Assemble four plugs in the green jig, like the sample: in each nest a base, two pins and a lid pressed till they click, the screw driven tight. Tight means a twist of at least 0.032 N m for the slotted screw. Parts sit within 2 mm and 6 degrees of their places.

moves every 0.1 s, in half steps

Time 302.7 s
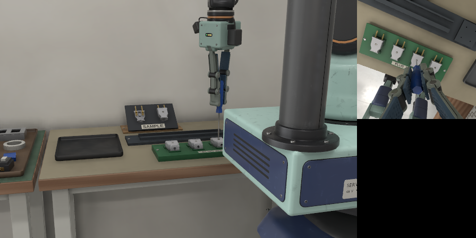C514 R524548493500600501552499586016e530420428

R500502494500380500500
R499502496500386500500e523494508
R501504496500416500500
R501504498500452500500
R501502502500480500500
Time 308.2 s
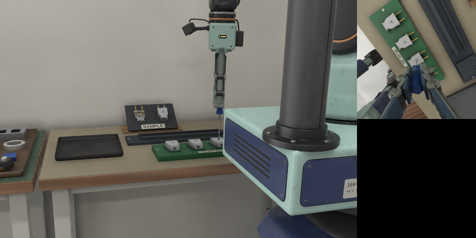C514 R524549493499600501515499599016e535419430

R501502502500616500500
R501502502501620498500
R501502502501620498500e458514487
R502502501502620499500
R504502501502620499500
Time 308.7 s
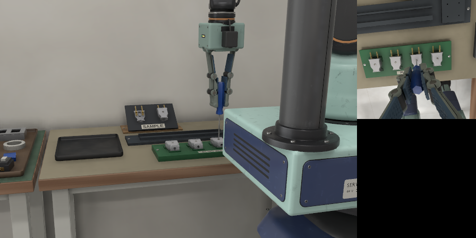C514 R524549494500600501595499530016e525422427

R504502501500620500500e450522487
R504502501500620500500
R502502501501620498500
R502502499501620498500
R502502499501620498500e441538487
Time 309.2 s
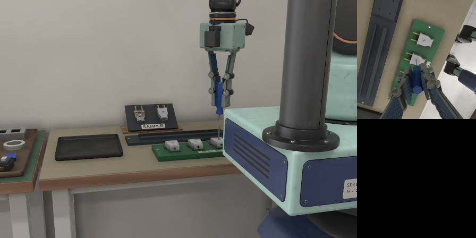C514 R525549494500600500568499427016e513428424

R502502499501620498500
R501502498502610499500
R500496500502570499500
R500492500500518500500
R499494502500454500500e516486500
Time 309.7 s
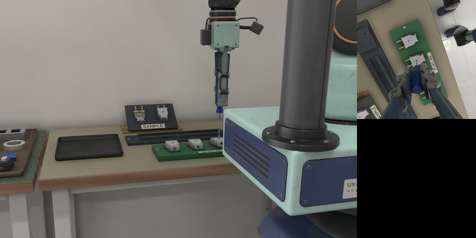C514 R525548493501600499517499401016e504435421

R499498502500404500500
R499500502498384499500
R497500503498382499500e550466513
R495500503500380500500
R496500501500380500500e549472511
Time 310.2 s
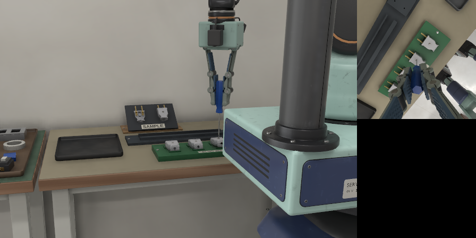C514 R525548494501600501595499469016e516426424

R496498499498380499500
R496500499498380499500
R496500499500382500500e543482511
R497500497500382500500
R497500495500380500500
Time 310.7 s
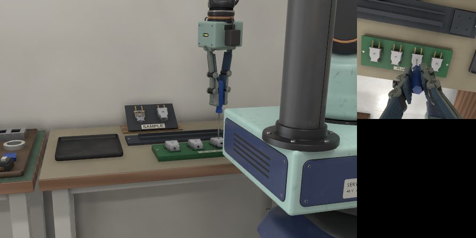C514 R524548494500600502569499572016e528421427

R499500496498380499500e534490511
R499500496498382499500
R499502496498386499500
R501504496500416500500
R501504498500450500500
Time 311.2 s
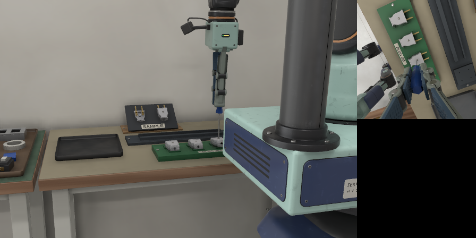C514 R524549493499600501483499599016e536419430

R501506502
R502506507500500500500
R501506504500514500500e487504501
R499508502502524501500
R499508498500518500500
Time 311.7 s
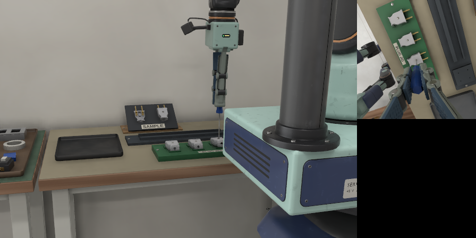C514 R524549493499600501488499599016e536419430

hold
hold
hold
R500504500
R502500501499502502500
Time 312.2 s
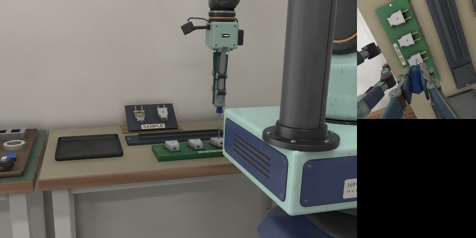C514 R524549493499600501488499599016e535419430

R502496501
R500492500
R498484499
R498480499
R498486499
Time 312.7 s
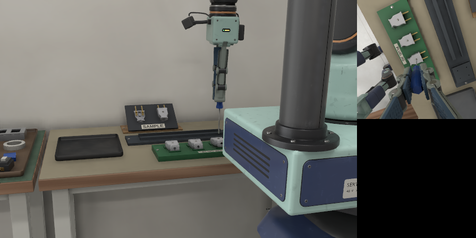C514 R524545493498600501489499599016e537418428

hold
R500500500
hold
R500502500500504500500
R500510500500524500500
R500518500501542498500
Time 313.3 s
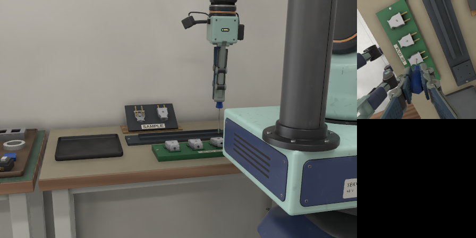C514 R524546493498600501497499600016e537418428

R500516500502532499500
R500510500502512501500
R500506500
R500504500
R500502500
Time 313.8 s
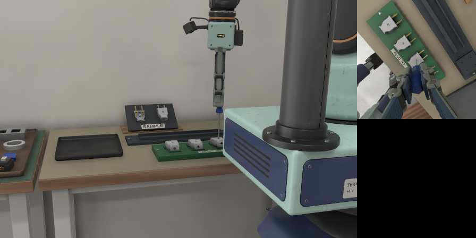C514 R524549493499600502511498599016e535419429

hold
hold
R501500498498468499500
R499498498498438499500
R501500498500438500500
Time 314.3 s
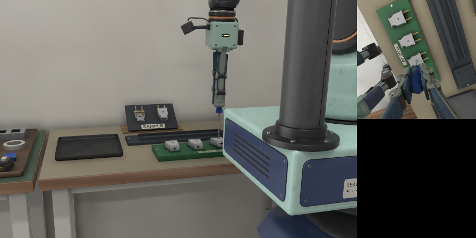C514 R524548493499600501483499598016e536419430

R500502500500456500500e504500501
R501502502
R500500506
R501500502
R501502498
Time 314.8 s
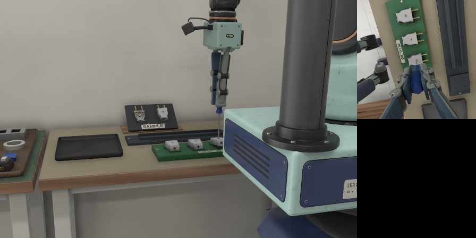C514 R524549493498600500470499595016e537419431

hold
hold
hold
R500502500502550501500
R502502501502600501500
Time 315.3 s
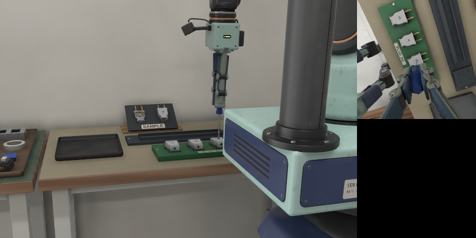C514 R524549493498600501495499600016e536419430

R501500502502618501500e468506489
R501500504500618500500
R499500502500618500500
R501502502501618498500
R502500501501618498500e454518486
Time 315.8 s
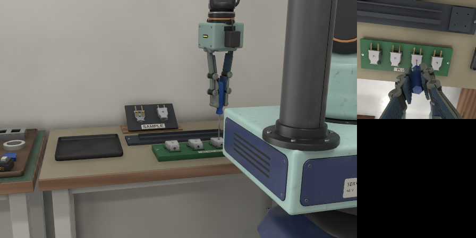C514 R524549494500600502587499549016e527421427

R504500501502620501500
R502500501502620501500e450524485
R504500501500620500500
R502502501500620500500
R502502501501618498500e445534490
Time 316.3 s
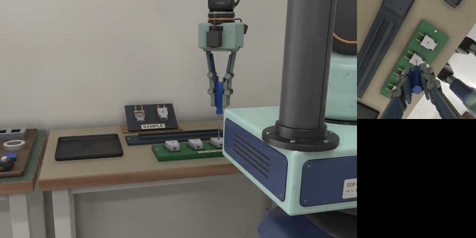C514 R525549494502600500582499443016e514427424

R502500499502620501500
R501500498502612501500e451536489
R502494501502568501500
R499490502500516500500
R500494500498454499500
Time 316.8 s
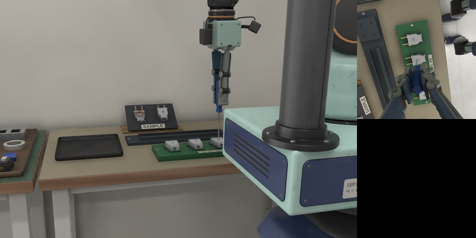C514 R525548494502600499537499407016e505434421

R500498500498406499500
R498500501500384500500e549466509
R498500501500380500500
R496500501500380500500
R496500501498382499500e548474513
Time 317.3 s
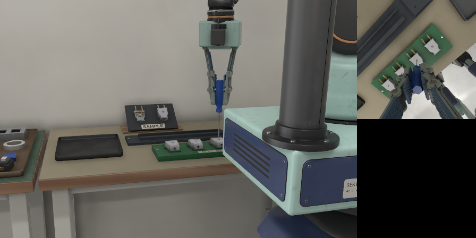C514 R524548494501600501599499488016e518425424

R496500499498380499500
R496500499500380500500
R499500498500382500500e541484509
R499500496498382499500
R497500495498382499500
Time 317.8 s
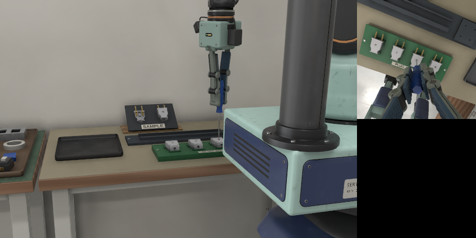C514 R524548493500600502553499585016e530420427

R499500496500380500500
R501500496500382500500e527494509
R501502496498386499500
R501504498498416499500
R502504501500450500500
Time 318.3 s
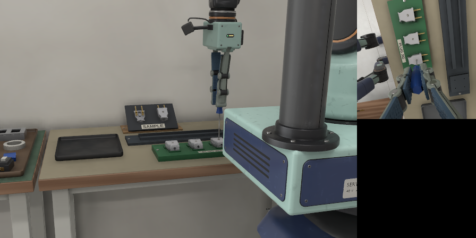C514 R524549493499600500464499593016e537418430

R501502502
R498500506
R499502504500512500500
R501502498500522500500
R501502498500518500500
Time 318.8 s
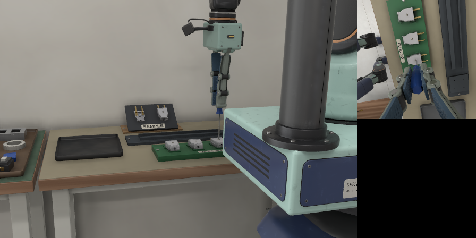C514 R524549493499600501469499595016e537419431

hold
R500500500
hold
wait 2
R501500502
hold
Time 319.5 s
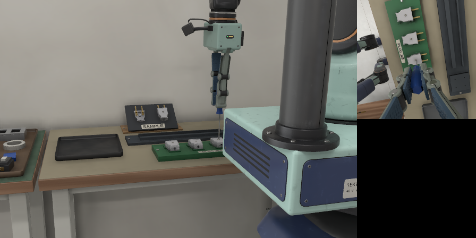C514 R524549493499600501470499595016e537419431

R500500500
R500496500
R501494498
R499494496500496500500
R498498493500492500500
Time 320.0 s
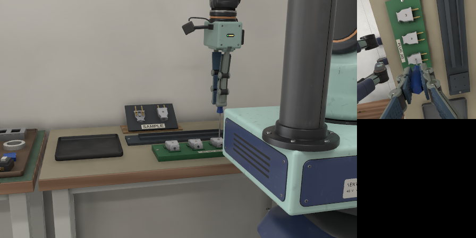C514 R524548493499600501469499595016e538418430

R499502496
R501504498500496500500
R501504502
R500502506500502500500
R499500504500506500500
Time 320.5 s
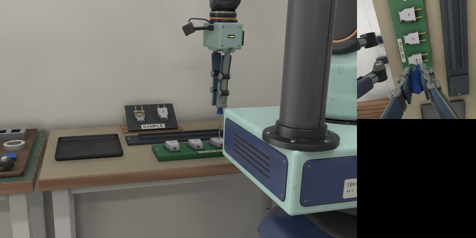C514 R524549493499600501466499594016e537418430

R499502498500508500500
hold
hold
hold
hold
R502500501
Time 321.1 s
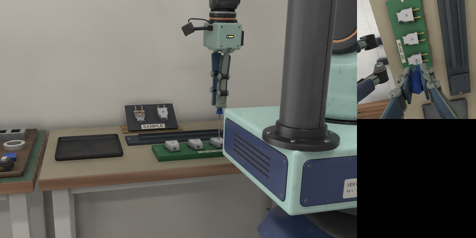C514 R524549493499600501469499595016e537418430

hold
R501500502
R499498502
R500496500
R500494500500498500500
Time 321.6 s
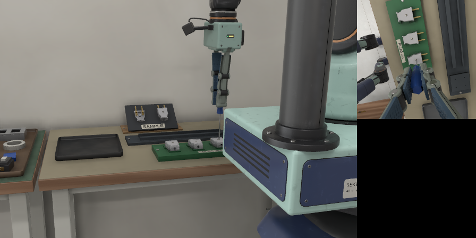C514 R524549493499600501469499595016e538418430

R499496498500490500500
R499500496500480500500
R499504496500484500500
R500504500500492500500
R501504504500498500500
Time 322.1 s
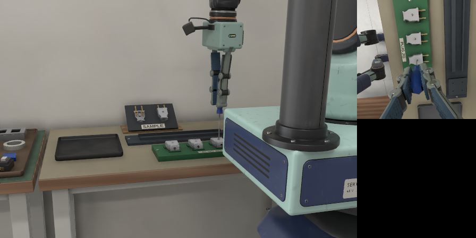C514 R524549492499600500459499591016e538418430

R500502506500504500500
R499500502500514500500
R499500498500520500500
R501502498500514500500e491502496
hold
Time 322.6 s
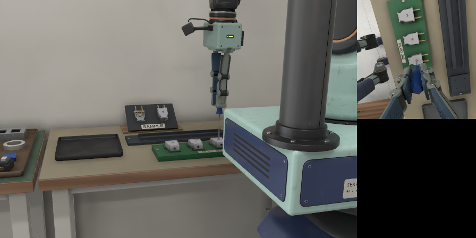C514 R524549493499600501469499595016e537419430

hold
hold
R500500500500550500500
R499500502502600501500
R499502502502618501500
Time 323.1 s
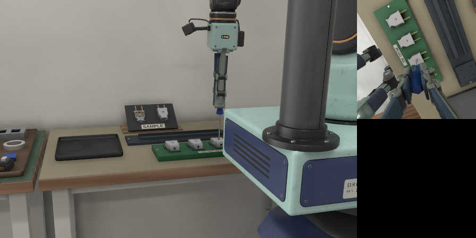C514 R524549493499600501505499600016e535419429

R501502502500620500500e462510488
R501500502500620500500
R501500502500620500500
R501500502500620500500e456516486
R503500503501620498500
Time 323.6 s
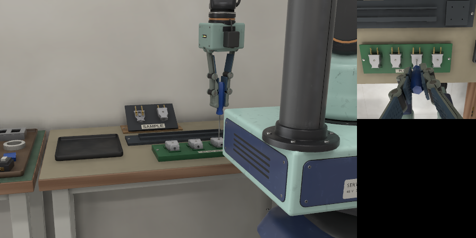C514 R524549493500600501592500539016e525422426

R502500501501620498500
R504502499502620499500e450524487
R504502499502620501500
R502500499500620500500e443534489
R502500499500618500500
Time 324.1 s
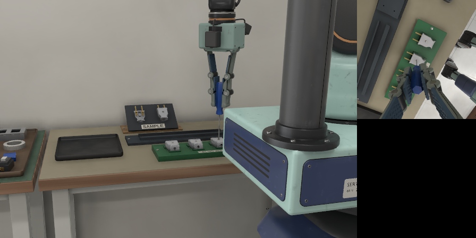C514 R525549493501600500575499434016e511429423

R502500499500612500500
R500496500500570500500
R500490500500516500500
R500492500501454498500e517488498
R499498502500406500500e538474506
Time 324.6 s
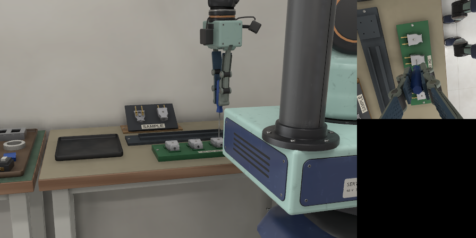C514 R525548493502600500545499411016e506432421

R498500501498384499500
R498500501498380499500
R496500501500382500500
R496500501500382500500e548474513
R496500499498380499500
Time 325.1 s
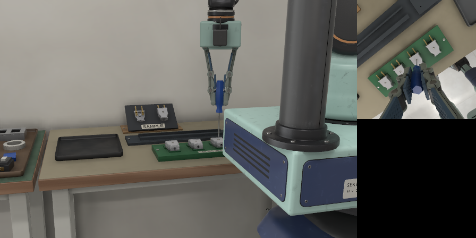C514 R524548494501600501600499499016e520424424

R496500499498380499500
R499500498500380500500e543484511
R499500496499382502500
R499500496498382499500
R501500498500380500500e530492510
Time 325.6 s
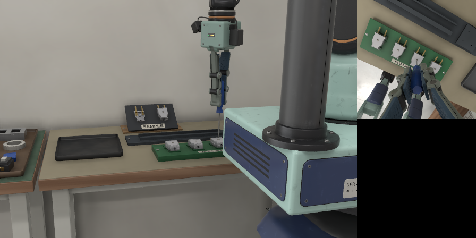C514 R524548493499600502544499590016e532419428

R499500496500380500500
R499502496500386500500
R501504498500416500500
R502504501500452500500
R501502502500480500500
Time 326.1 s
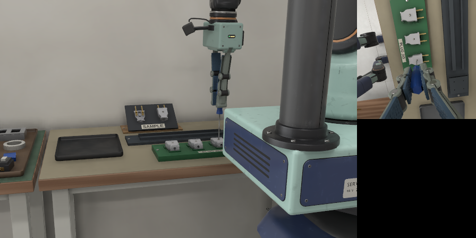C514 R524549492498600501461499592016e538418430

R498500506500498500500
R499502504500514500500
R501502498500522500500
R501502496500516500500
hold
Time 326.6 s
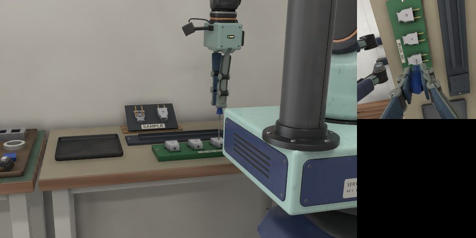C514 R524549493498600501469498595016e537418430

hold
hold
R500502500
R501500502
hold
hold
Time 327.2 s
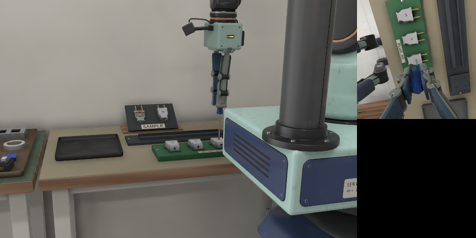C514 R524549493498600501470499595016e537418430

R500496500
R500494500
R499496498500496500500
R499500496500494500500
R499502496500494500500
